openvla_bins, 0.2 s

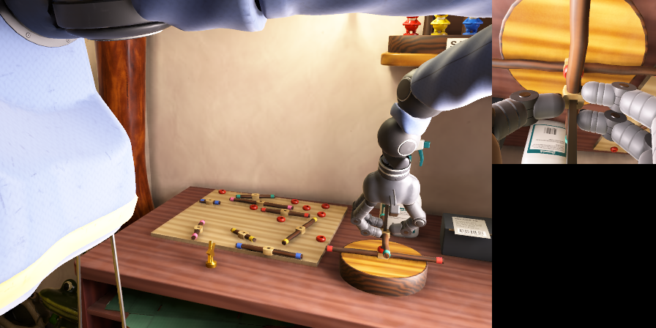R 311 150 1015, 9 77 64, -97 -8 24, 13, tips 0 -20 159, 15 16 159, -15 14 159. Base. Camera 524, 0 -96 -27

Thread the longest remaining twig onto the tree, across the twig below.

128 142 131 128 128 128 1 128 128 128 128 128 128 128 128 128 128 128 128
